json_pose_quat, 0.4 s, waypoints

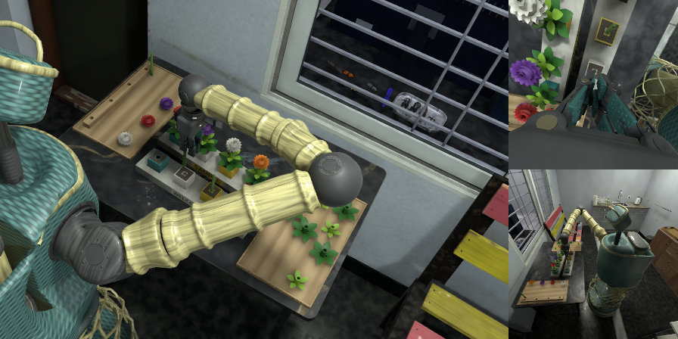R 528 -143 198, 1 1 -100, -100 4 -1, 7. Base. Camera -382 -664 1428, 60 20 -77, 48 -86 15
{"arm": {"position": [0.528, -0.143, 0.198], "rotation": [0.006, -0.691, 0.723, 0.000], "gripper": 0.007}, "base": [0.000, 0.000, 0.000]}

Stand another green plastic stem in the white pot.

{"arm": {"position": [0.524, -0.152, 0.192], "rotation": [0.002, -0.691, 0.722, -0.001], "gripper": 0.000}, "base": [0.000, 0.000, -0.001]}
